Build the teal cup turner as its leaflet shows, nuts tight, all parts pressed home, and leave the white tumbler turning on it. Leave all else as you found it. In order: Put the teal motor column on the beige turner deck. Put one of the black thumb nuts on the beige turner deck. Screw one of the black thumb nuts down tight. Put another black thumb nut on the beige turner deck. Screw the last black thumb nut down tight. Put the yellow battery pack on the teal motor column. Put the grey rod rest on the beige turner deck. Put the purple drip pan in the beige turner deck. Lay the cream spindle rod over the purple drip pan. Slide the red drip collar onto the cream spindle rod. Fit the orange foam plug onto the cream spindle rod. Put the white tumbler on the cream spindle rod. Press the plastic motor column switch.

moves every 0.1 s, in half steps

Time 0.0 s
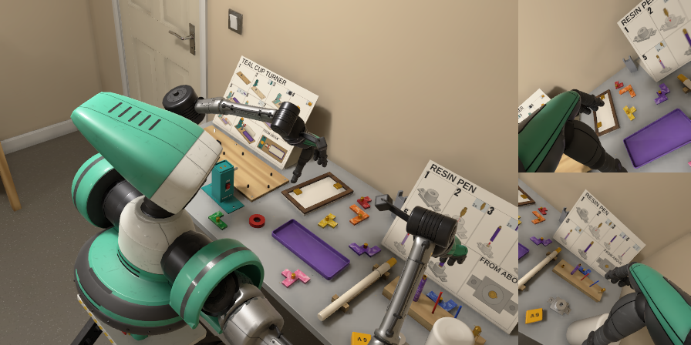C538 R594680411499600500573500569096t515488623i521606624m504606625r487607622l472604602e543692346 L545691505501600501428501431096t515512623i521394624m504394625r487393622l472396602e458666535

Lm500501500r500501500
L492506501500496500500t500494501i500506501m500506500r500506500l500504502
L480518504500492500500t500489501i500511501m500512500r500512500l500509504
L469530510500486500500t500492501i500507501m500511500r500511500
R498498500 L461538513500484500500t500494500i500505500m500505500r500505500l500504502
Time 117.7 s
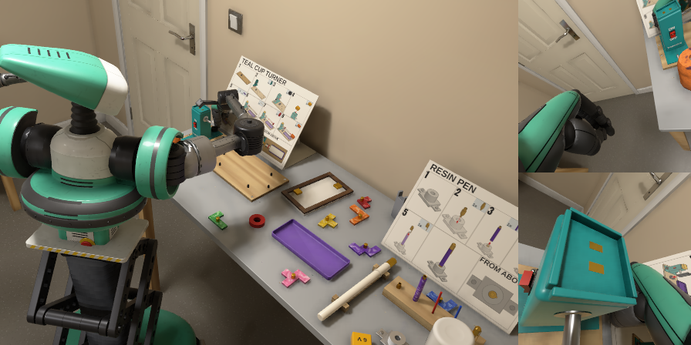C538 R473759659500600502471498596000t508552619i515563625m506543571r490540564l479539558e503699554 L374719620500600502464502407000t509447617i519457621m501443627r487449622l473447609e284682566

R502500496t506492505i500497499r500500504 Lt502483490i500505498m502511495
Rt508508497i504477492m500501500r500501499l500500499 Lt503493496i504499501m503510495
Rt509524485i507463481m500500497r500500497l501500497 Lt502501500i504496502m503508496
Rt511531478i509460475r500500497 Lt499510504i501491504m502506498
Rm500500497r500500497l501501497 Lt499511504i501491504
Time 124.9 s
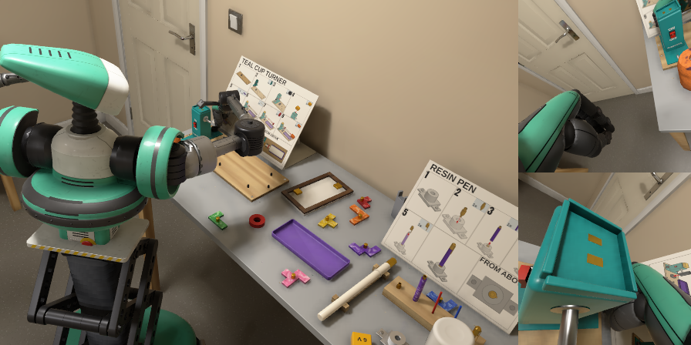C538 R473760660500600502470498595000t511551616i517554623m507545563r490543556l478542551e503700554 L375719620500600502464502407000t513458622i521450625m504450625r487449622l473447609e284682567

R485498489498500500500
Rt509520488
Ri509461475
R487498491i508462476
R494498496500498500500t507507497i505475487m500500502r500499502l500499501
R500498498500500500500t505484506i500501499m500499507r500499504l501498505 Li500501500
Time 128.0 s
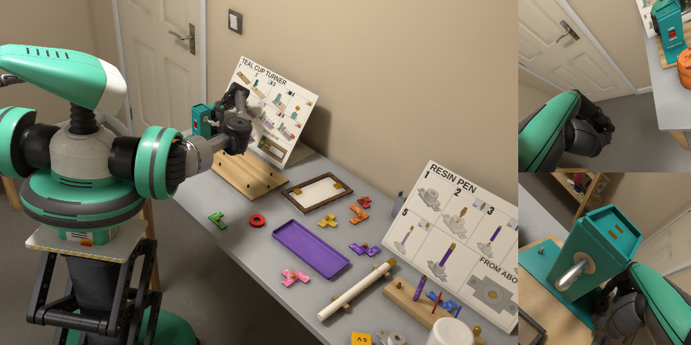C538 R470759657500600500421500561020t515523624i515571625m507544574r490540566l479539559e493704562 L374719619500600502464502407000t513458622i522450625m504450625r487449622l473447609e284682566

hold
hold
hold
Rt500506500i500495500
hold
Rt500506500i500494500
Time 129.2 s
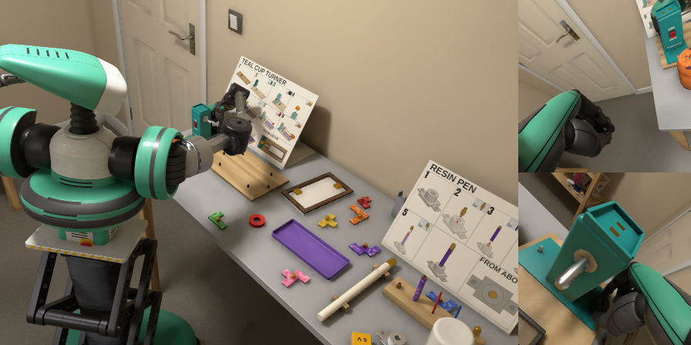C538 R471760658500600500421500561010t515529624i515564625m507544572r490540564l479539557e492704562 L374719619500600502464502407000t513458622i522450625m504450625r487449622l473447609e284682566

Rt506541480i508462479m500500497r500500497
Rt506544477i509458476m500500497r500500497l501500498
Rm500500497r500500497l500500498
Rm500500497l500500498
R496498498500506500500m500500497r500501497l500500498
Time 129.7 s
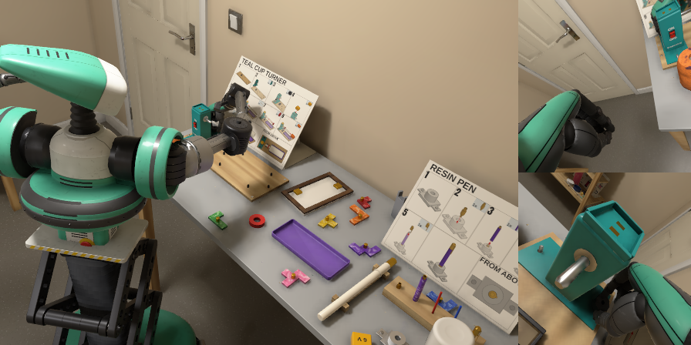C538 R471760658500600500421500562010t515529624i515564625m507544567r491540559l479540554e493704562 L374719619500600502464502407000t513458622i522450625m504450625r487449622l473447609e284682566

R496498498500516500500
R498498498500524500500m500500497l500501498
R498498500500528500500r499501499e523490484
R498498500500530500500
R498498500500530500500t509538482i507463481m499501498r499501499l500501499
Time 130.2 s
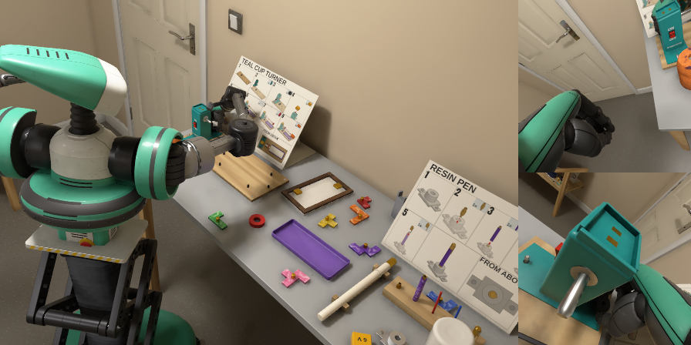C538 R470760657500600500437500578010t510530623i516564625m507544563r490541557l479541551e498703558 L374719619500600502464502407000t513458622i522450625m504450625r487449622l473447609e284682566

R500498500500528500500t511536484i506465483r500501499
R500498502500528500500t512532487i505469486l500501499
R500498502500528500500t514536484i506465483r500501499
R500498500500530500500t514541480i507462480m500500501r500501499
R500498500500530500500t514545476i508459476
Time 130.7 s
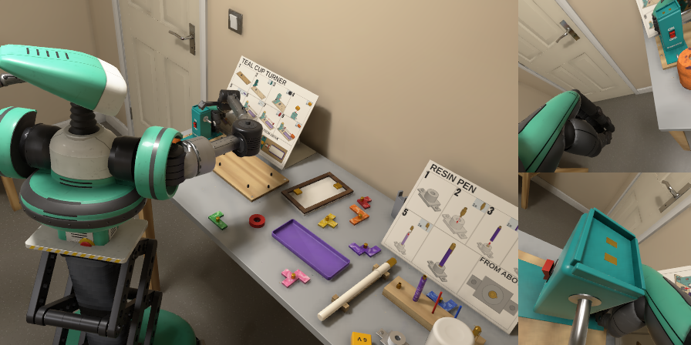C538 R470760657500600500458500591010t509529624i516563625m506545562r490543556l478542550e501701555 L374719619500600502464502407000t513458622i522450625m504450625r487449622l473447609e284682566

R500498500500530500500
R502498500500522500500t516545476i508460477
R502498500500512500500
hold
Rt519545476
hold
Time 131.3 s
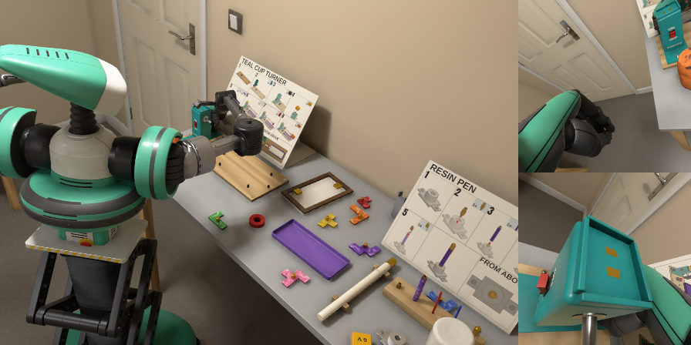C538 R470759657500600500470500595009t507530623i517563625m506545563r490543555l478542550e502700554 L374719619500600502464502407000t513458622i522450625m504450625r487449622l473447609e284682566

Rt511525492i502478491
Rt499500500i500499500
Rt500499500i501501500
Rt500499499i501502500
Rt501499500i500502500
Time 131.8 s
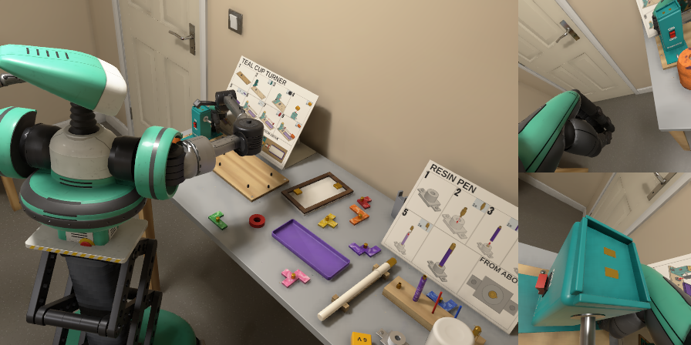C538 R470759657500600500470500595013t506527623i517565625m506545563r490543555l478542550e502699554 L374719619500600502464502407000t513458622i522450625m504450625r487449622l473447609e284682566

Rt501498500i500502500
R500500500t504492500i500508500m500499504r500499504l501498502
Rt506494501i499509500m500498507l501498505
Rt506496501i499505500m500498508r500498507
Rt504500501i499500500m500500506r500499504l499501504
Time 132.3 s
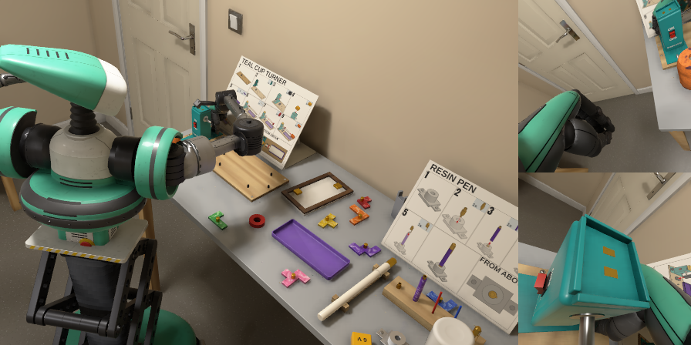C538 R470759658500600500470500595023t513520624i516574625m506543571r490541561l479540555e502699554 L374719619500600502464502407000t513458622i522450625m504450625r487449622l473447609e284682566

R498500500500496500500i499498500m500500504l500499504
R498500500500486500500t501501500r500500502l500499504e498496504
R500500498500474500500t501500500m500500502l501499503
R502500498500464500500r500500502
R502498500500458500500t501500500r500500502
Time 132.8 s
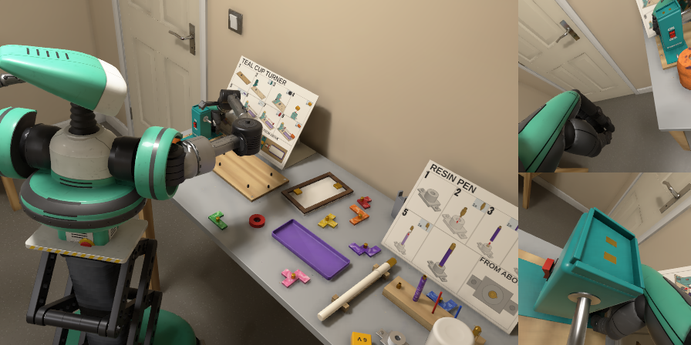C538 R470759657500600500455500589022t515521625i515573625m506543574r490541564l479539559e501700555 L374719619500600502464502407000t513458622i522450625m504450625r487449622l473447609e284682566

R500498500500454500500
R498498500500454500500
R498500500500458500500
R500500500500466500500
R500500500500474500500
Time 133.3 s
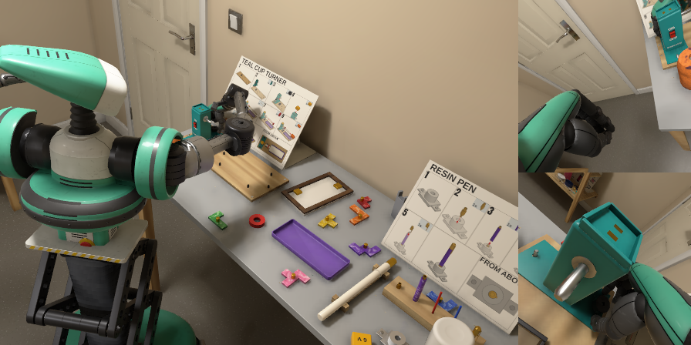C538 R470759657500600500424500565022t515521625i515573625m506543574r490541566l479539560e495703561 L374719619500600502464502407000t513458622i522450625m504450625r487449622l473447609e284682566

R500500500500484500500
hold
R500498498500498500500
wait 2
R500500500 Lt501501501i500499501
Lt500512503i500486503m501506493r501503497l500501499
